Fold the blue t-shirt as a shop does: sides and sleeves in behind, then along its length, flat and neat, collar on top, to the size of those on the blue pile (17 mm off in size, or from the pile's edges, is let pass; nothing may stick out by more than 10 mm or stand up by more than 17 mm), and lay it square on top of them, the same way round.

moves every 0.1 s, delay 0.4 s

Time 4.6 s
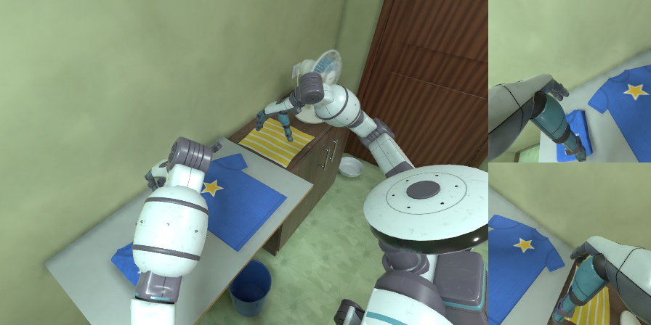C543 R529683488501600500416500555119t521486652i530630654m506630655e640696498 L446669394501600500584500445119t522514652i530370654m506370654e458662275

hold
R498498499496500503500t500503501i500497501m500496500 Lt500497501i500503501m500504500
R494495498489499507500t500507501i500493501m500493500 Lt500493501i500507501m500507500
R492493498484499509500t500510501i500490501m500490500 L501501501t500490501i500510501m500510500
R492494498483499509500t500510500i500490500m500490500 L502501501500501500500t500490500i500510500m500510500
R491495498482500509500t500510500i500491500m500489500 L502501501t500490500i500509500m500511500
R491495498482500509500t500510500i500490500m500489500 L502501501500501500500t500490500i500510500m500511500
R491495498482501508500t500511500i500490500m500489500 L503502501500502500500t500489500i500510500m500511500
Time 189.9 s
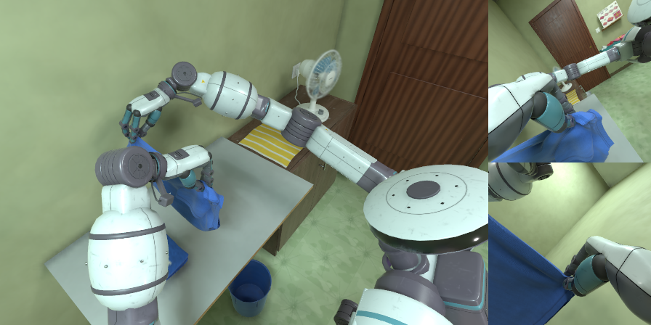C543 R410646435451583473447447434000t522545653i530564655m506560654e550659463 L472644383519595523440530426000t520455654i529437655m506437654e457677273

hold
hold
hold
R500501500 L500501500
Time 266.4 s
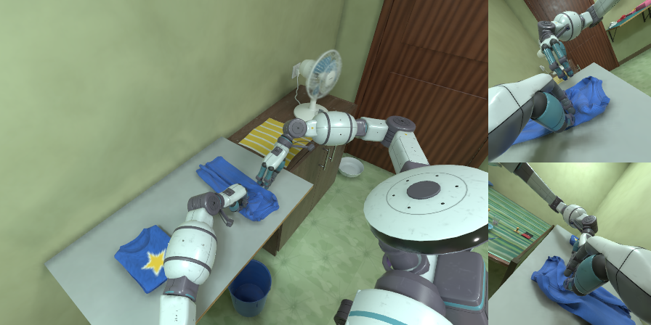C543 R523725454478595477434468432004t521546653i530570654m505570655e661691496 L494737436518595525446531421000t522449652i530431655m506430655e458700292

R508504492503500497500 L500502501497497502500
R505503495
hold
hold
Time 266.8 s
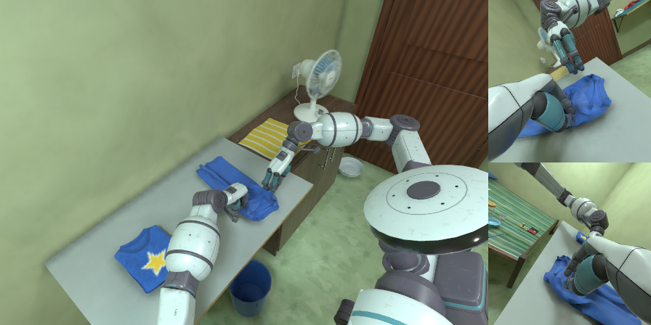C543 R529726449483597483432476430004t521546653i530570654m505570655e664689495 L494737436513597520451524416000t522449652i530431655m506430655e457695294

hold
L501502501t499508502i500495501m500496501
L502501503499500501500t499527504i500476503m500478503
L502500504498500502500t499547503i500457502m500463502
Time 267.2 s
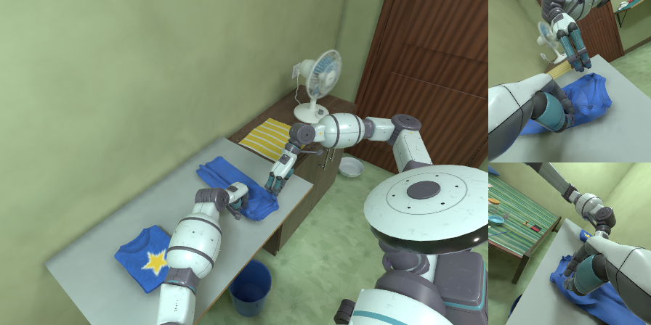C543 R532727447485598486432480430004t521546653i530570654m505570655e665688495 L494737436510598518453521414000t522449652i530431655m506430655e457693295

L502501504497500502500t500548501i500456499m500463500
L502504503496500502500t501545496i500472496
L501505503496500502500t502535494i500487497m500484498
L501505503497500501500t502526493i500496499m500491498
L501503503t502517495
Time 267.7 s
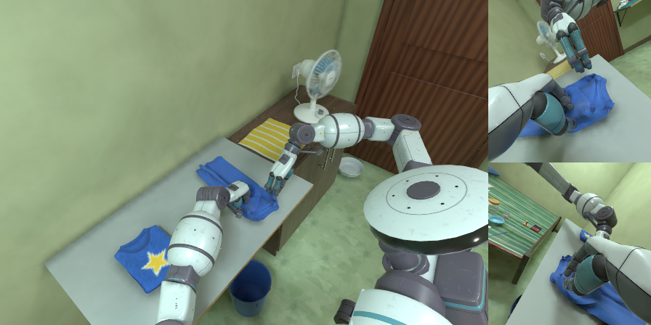C543 R532727447485598486432480430004t521546653i530570654m505570655e664688495 L495736438509598517453519414038t521466655i530407658m505409657e457691296

L501502503499500501500t501507497i500501500
L502501503499500501500t501500500
L502500504499500501500t500496502
L502501503t500493502
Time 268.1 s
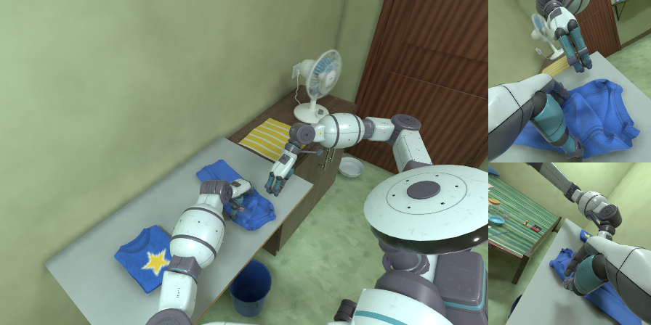C543 R532727447486598486432480430004t521546653i530570654m505570655e664688495 L496736439506599511452512413112t521513651i530379654m505381655e457688301

L502502503499500500500t500491502
L502503503499500500500t500490502
L501503504499500501500t500491502
L501503504t500492502
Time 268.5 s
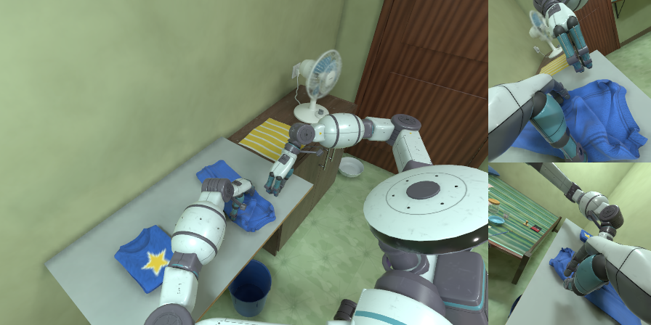C543 R532727447486598486432480430004t521546653i530570654m505570655e664688495 L496737440505599509452510413118t522518649i530380655m505380654e457688303

L502502504
L502502504500500500500t499494501
L502503504t500494501
L501503503500500500500t500494501
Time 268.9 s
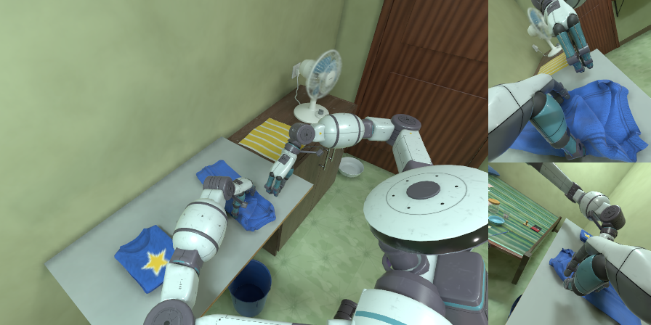C543 R532727447486598486432480430004t521546653i530570654m505570655e664688495 L497737441504600507452508413108t522508652i530380655m505380654e457687306

L501502503
L502502504t500494502
L502502504500500499500
L502502504
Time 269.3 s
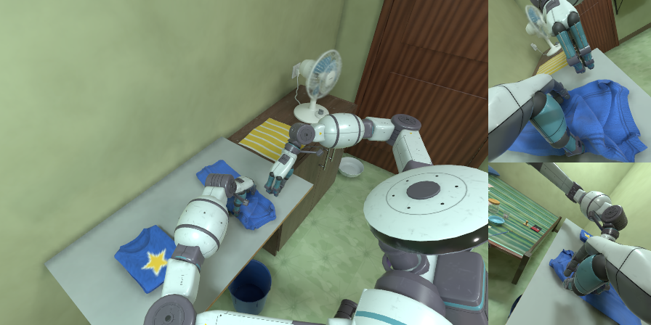C543 R532727447486598486432480430004t521546653i530570654m505570655e664688495 L498738442503600506452506413105t522505652i530380655m505380654e457686308

L502503504
L502503504501500500500t500497501
L502502503
L502502503
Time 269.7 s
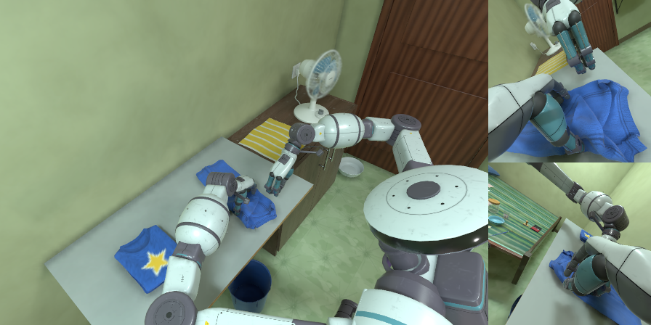C543 R532727447486598486432480430004t521546653i530570654m505570655e664688495 L498737443503600505452505413103t521503653i530380655m505380654e458686310

L501503504500500500500t500497500
L501503504
L502502504
L502502503t501498500
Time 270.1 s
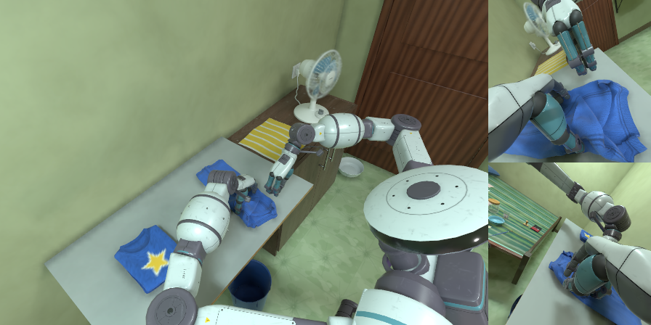C543 R532727447485598486432480430004t521546653i530570654m505570655e664688495 L499737445502600504452505413103t521503654i530380655m505380654e458686311

L502502503
L501502503
L501502504
L502503504t501498500
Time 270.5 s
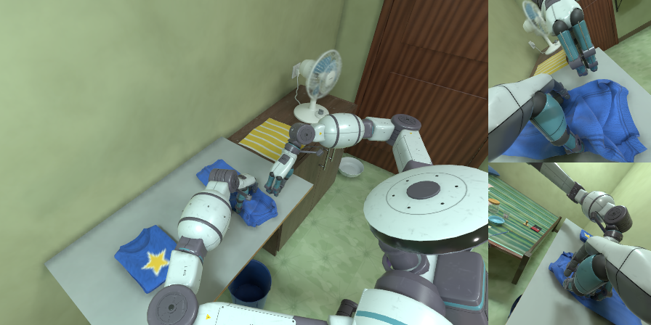C543 R532727447486598486432480430004t521546653i530570654m505570655e664688495 L500738446502600503452504412103t521503653i530380655m505380654e458685313

L502503503500500500500
L501502503
L501502503t500498501
hold
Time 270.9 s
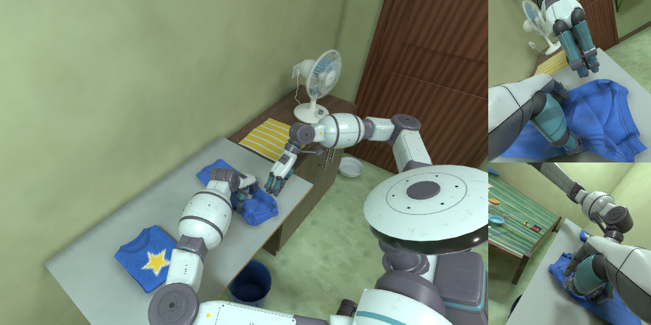C543 R532727447485598486432480430004t521546653i530570654m505570655e664688495 L500738447502600503452504412103t522503653i530380655m505380654e458685314

hold
L500503500m501499500
hold
hold
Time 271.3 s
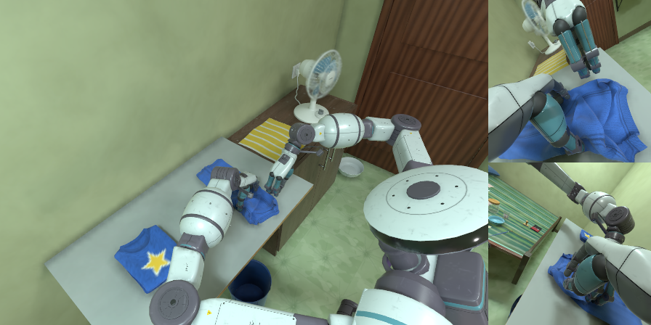C543 R532727447486598486432480430004t521546653i530570654m505570655e664688495 L501738448502600503452503412104t522504653i530380655m505380654e459685316

hold
L500500500
L501500500
L501498499
L502494499t500499500
L502490499
L501488500t500501500m499500500
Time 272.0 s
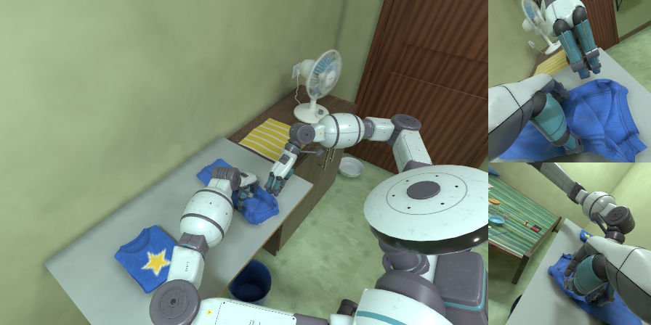C543 R532727447485598486432480430004t521546653i530570654m505570655e664688495 L501738448501600503452503412104t522504653i530380655m506379654e459685316

L498487501
L497487502
L495486503t500501500
L493486505500501499500e501493505
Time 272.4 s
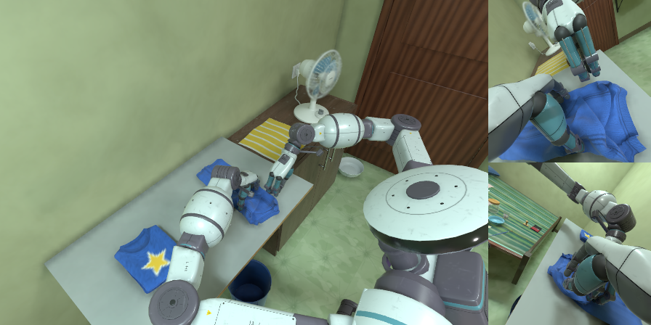C543 R532727447486598485432480430004t521546653i530570654m505570655e664688495 L502735448502600503452504413103t521503654i530380655m506379654e459685315

L490486507500502499500
L488486508501503499500
L486487509501503499500
L484488510501503499500
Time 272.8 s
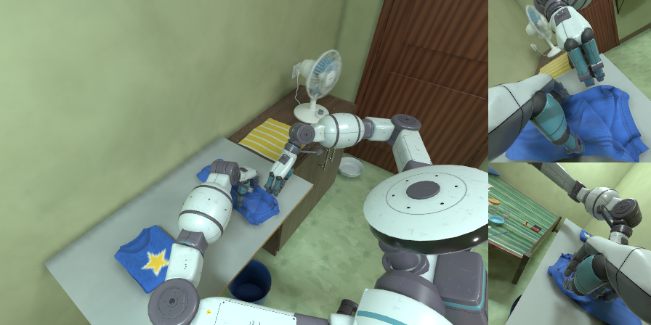C543 R532727447486598486432480430004t521546653i530570654m505570655e664688495 L501730449502600504452504412104t521504654i530380655m505379654e459682316

L482489512501503499500
L481491513501504499500e503498513
L481491514501504500500e504499516
L479492514501503500500e504500515
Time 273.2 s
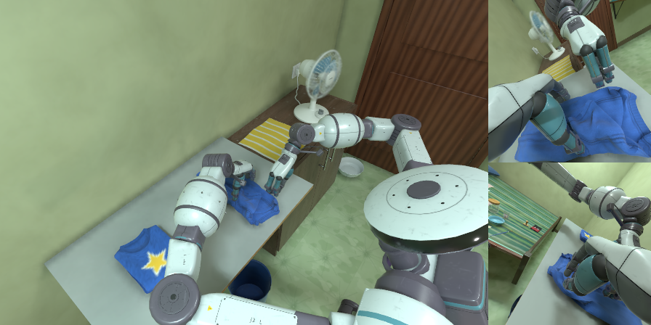C543 R532727447486598486432480430004t521546653i530570654m505570655e664688495 L496724452504600504448506415105t521505654i530380655m505379654e459681319

L478494515502503500500e504500516
L476496515502504500500
L477497516502504501500
L476500516502503502500
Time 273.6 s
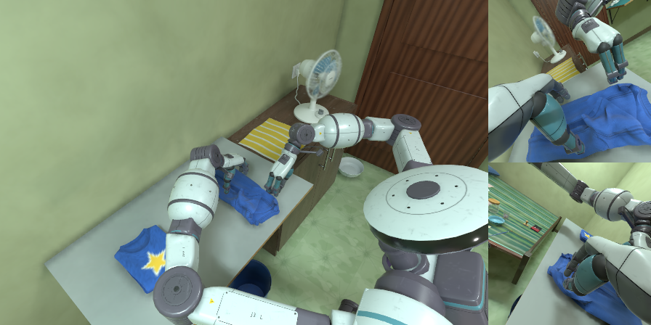C543 R532727447486598486432480430004t521546653i530570654m505570655e664688495 L488719457505600506444508418105t521505654i530380655m505379654e461681324

L477502516502503502500
R500500500 L476503516503503502500e507500519
L477505516503503502500
L477506515503502502500
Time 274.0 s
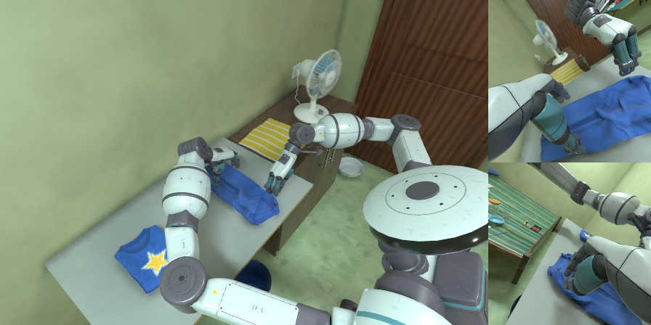C543 R532727447486598486432480430004t521546653i530570654m505570655e664689495 L478717464506599508439510421105t521505654i530380655m505379654e463683331

L478507514503502502500
L479506514503502503500
L480506513502502503500
L482507512502502503500
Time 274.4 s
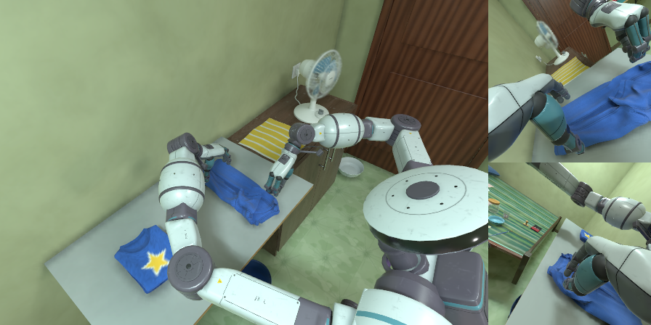C543 R532727447486598486432480430004t521546653i530570654m505570655e664688495 L468718471505599512435512425105t521505654i530380655m505379654e466683340

L484507511502502503500e509496517
L486506510502501502500
L488504508502501502500
L490505506
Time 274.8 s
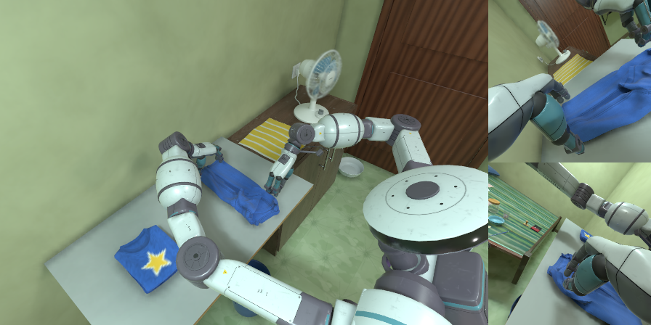C543 R532727447486598486432480430004t521546653i530570654m505570655e664688495 L459721477503599515432513427105t521505654i530380655m505379654e470685348

L493503505501500502500
L496502503
L498501501
hold
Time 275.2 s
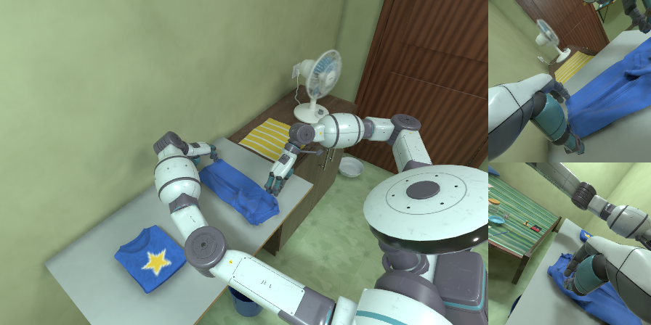C543 R532727447486598486432480430004t521546653i530570654m505570655e664688495 L453724481501598518430514429105t521505654i530380655m505379654e474684355

hold
hold
R498499498t500497500i500504501m500503500 L502499500t500498500i500504500m500504500
R496497496t500493500i500507501m500507500 L504499500t500494500i500507500m500507500
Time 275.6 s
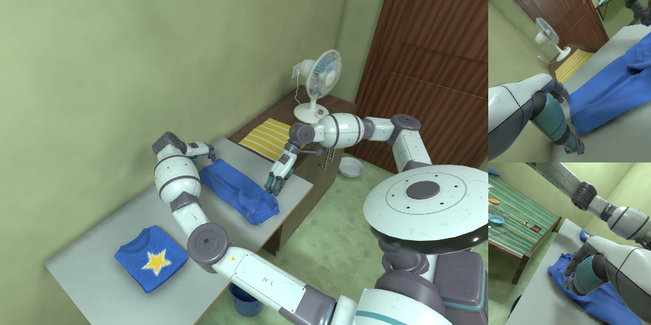C543 R532727447486598486432480430004t521546653i530570654m505570655e664688495 L450725483499598519430513430105t521505654i530380655m505379654e476684357

R495497495501500499500t500490500i500510500m500510500 L505500500499501500500t500491500i500510500m500510500
R494497494t500489500i500511500m500511500 L505500500t500490500i500510500m500510500
R494497494501500499500t500489500i500511500m500511500 L506500500t500490500i500505500m500505500
R493496494501501499500t500489500i500511500m500511500 L506500500499500500500t500497500i500505500m500505500
R493496494501501499500t500489500i500511500m500511500 L506500500t500498500m500504500
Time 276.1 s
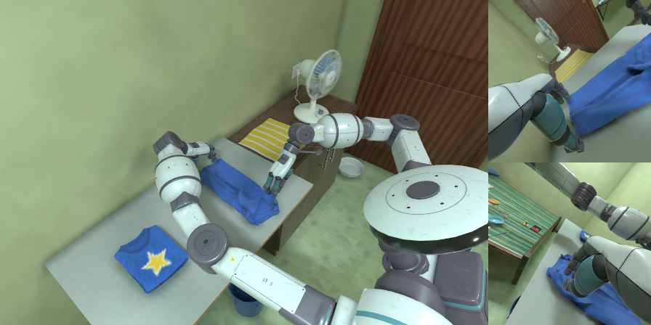C543 R531726446486598486432480430013t521541653i530575655m505575655e663689495 L452725483499598519430513430095t521500654i530386655m505385654e475684357

R493497493501500499500t500489500i500511500m500510500 L506500500499500500500t500498500
R493498493501500499500t500488500i500511500m500510500 L506501500498500501500
R493498493501501499500t500488500i500510500m500511500 L506501500t500499500i500502500m500501500
R493498494502501499500t500489500i500510500m500511500 L506501500499500500500t500492500i500507500m500504500
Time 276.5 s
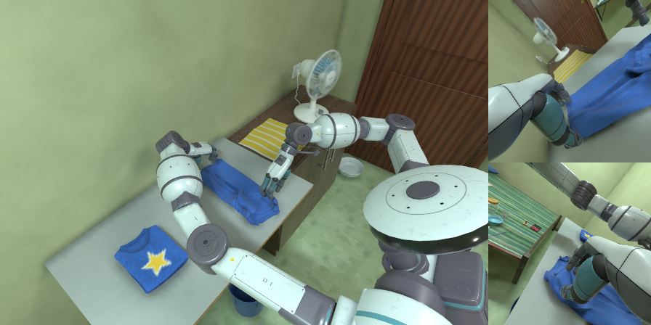C543 R528725444487598487431482430041t521528653i530589655m505589655e659689496 L454725483499598517430512430077t521491654i530394655m505393654e475685356

R493498493502500499500t500489500i500511500m500511500 L506502499499500500500t500499500i500499500m501500500
R493499494501500499500t500489500i500511500m500511500 L506502500498501500500i500497500m500499500
R494500494501501499500t501490500i500509500m501509500 L506503500i500496500
R494501494501501498500 L506503501499500500500
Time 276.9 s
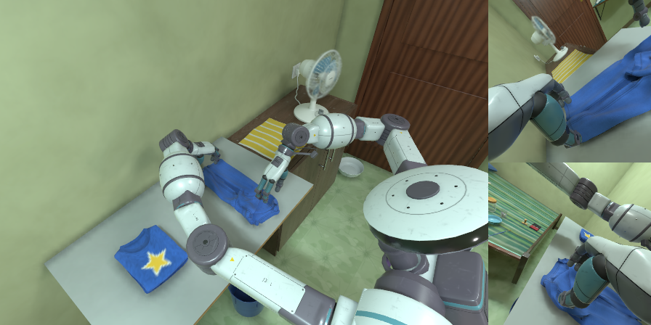C543 R525724441489599489430484430069t521513653i530603655m505603655e654689497 L457725483498599515430510430073t521489654i530397655m506396654e475684356

R494502494502500498500 L506503500498500501500
R494502495 L505503500
R495503495501501499500 L505503500499500500500
R496504496501501499500 L505504500498500500500
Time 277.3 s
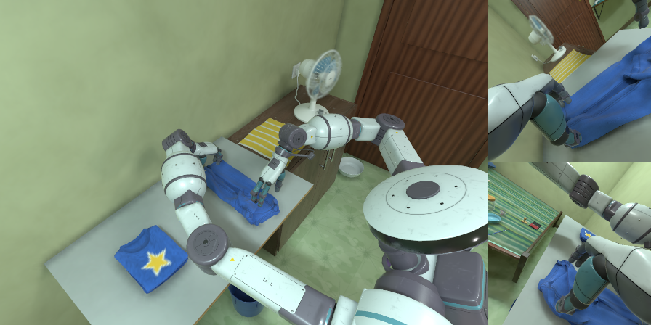C543 R522724438491599491429487430096t521500653i530616655m506616655e649690498 L459726483498599513429508430072t521488654i530396655m506396654e475685356

R496504496502500499500 L504504500
R496505496502500499500 L504504500
R496505496501501498500 L503505500498500500500
R496506497501501498500 L503505500498501501500
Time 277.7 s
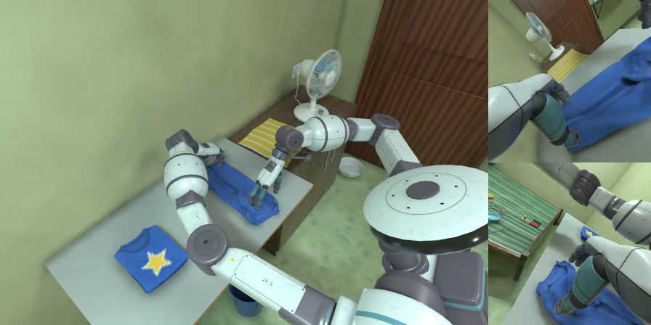C543 R520725436493600493429490431099t522498653i530617655m506617655e644690499 L461728483498599511429506430072t521488654i530396655m506396654e475685356

R497507498 L503505501e501497502
R498507498502500499500 L503506501499500500500
R499507498 L502505500498500500500
R499508498501500499500 L502506500
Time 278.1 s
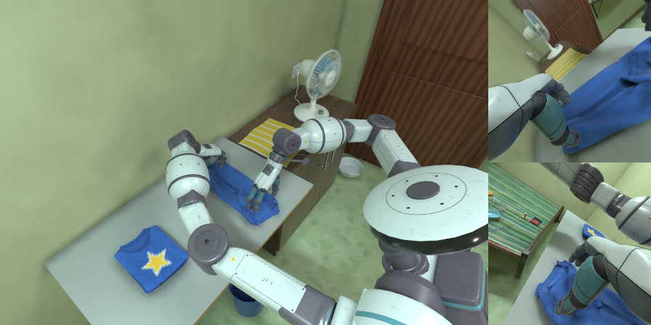C543 R518727435496600495428493431099t522498653i530617655m506617655e641690499 L463729482497600508429504430072t521488654i530396655m506396654e476685357

R499508499501501499500 L501505500499500500500
R498507500501501499500 L501505500499500500500
R499507500501500499500 L501505500499500501500
R500507499501500499500 L501505500499500501500
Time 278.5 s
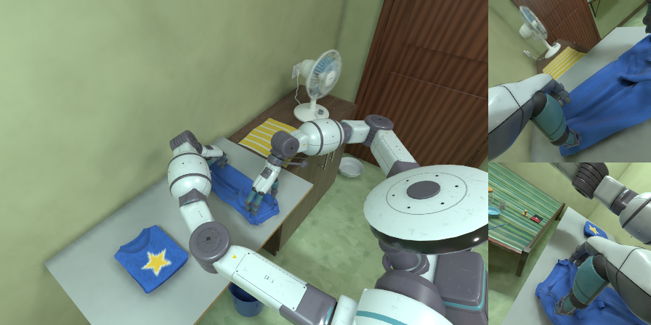C543 R518730434497600497428496431099t522498653i530617655m506617655e638691499 L464732483497600506428502430072t521488654i530396655m506396654e477685358

R500507499t500504501i500499500m500499500 L500505500
R500506500501500499500t500509501i500496501m500497500 L500504500499500500500
R500506501t500514501i500492501m500495500e498498500 L500504500
hold
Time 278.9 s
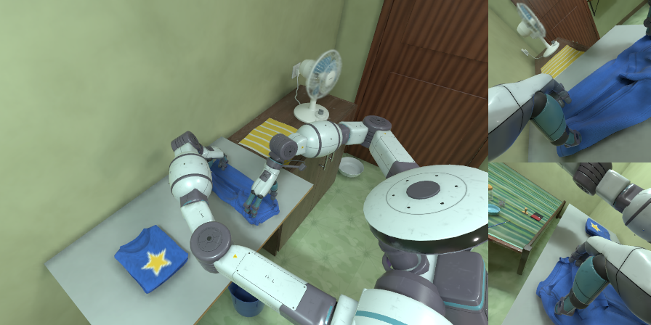C543 R517734434499600498427498431099t522498653i530617655m506617655e637692499 L464734483496600505428501430072t521488654i530396655m506396654e477686359

R500501500t500505500
Rt500500499i500499499m500498499
Rt500497499i500501499
Ri500501499m500498500
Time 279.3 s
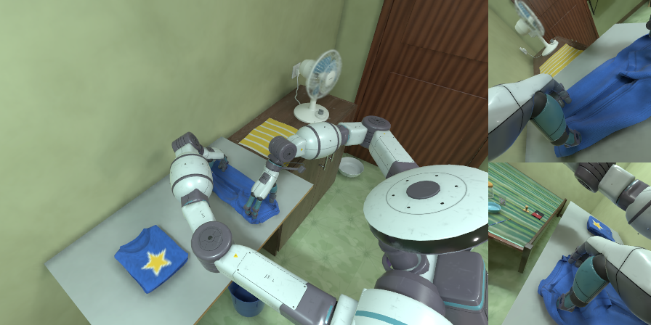C543 R517736434500600499427500431083t522509655i530611656m506613655e637692499 L465736483496600504428500430072t521488654i530396655m506396654e477686359

Ri500499499m500497500
R500501500i500499500 L500501500
R500502500 L500502500
R500503500 L500504501
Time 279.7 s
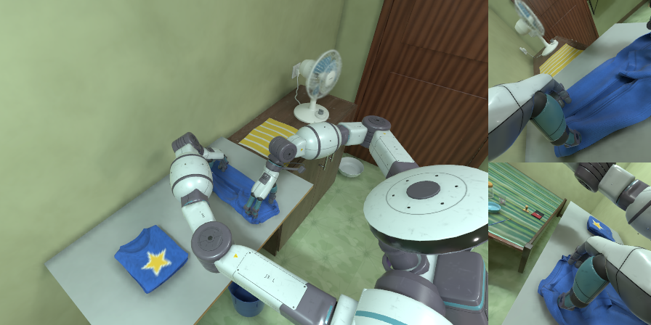C543 R517736434500600499427500431080t522510654i530609655m506611654e637692499 L464736483496600504428500430072t521488654i530396655m506396654e477686359

R500503500 L500504501
R500503500 L500504500
R500503500t500499500 L500503500
R500504500 L500504500
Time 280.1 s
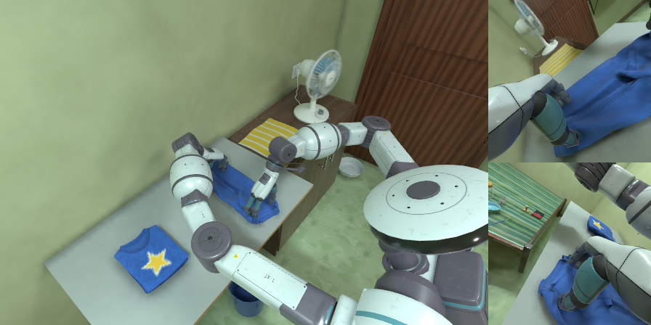C543 R517737434500600499427500431079t522509654i530609655m506608654e637692499 L464736483496600504428500430072t521488654i530396655m506396654e477687359

R500504500 L500504500
R499503500
R499503500 L499504500
R500503500
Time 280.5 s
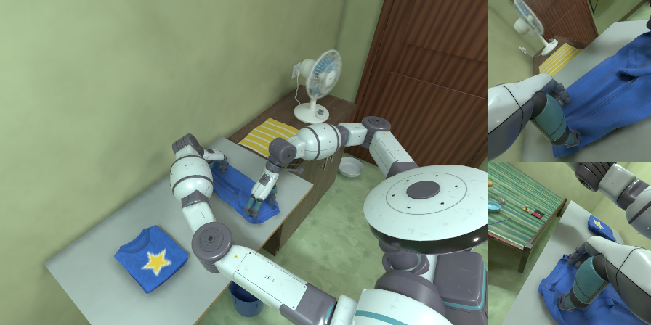C543 R517738434500600500427500431079t522509654i530609655m506608654e637693499 L464738483496600504428500430072t521488654i530396655m506396654e478688359

R500503500
hold
Lt500500499m501500500
hold
